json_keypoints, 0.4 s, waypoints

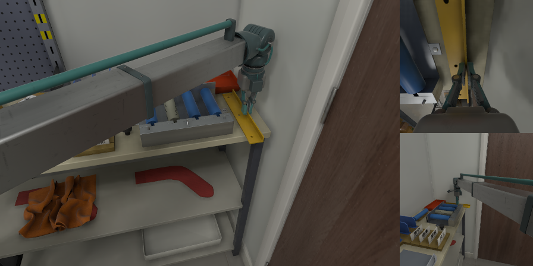R 879 566 22, 0 0 -100, 100 1 0, 3. Base. Camera 563 -89 522, 18 74 -65, 97 -23 1
{"arm": {"points": [879.3, 565.4, 142.4, 867.6, 565.5, 22.4, 891.0, 565.6, 22.4]}, "base": [0.0, 0.0, 0.000]}

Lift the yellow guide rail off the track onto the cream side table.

{"arm": {"points": [878.6, 564.8, 141.0, 858.8, 564.8, 21.0, 898.2, 565.1, 21.0]}, "base": [0.0, -0.1, 0.000]}
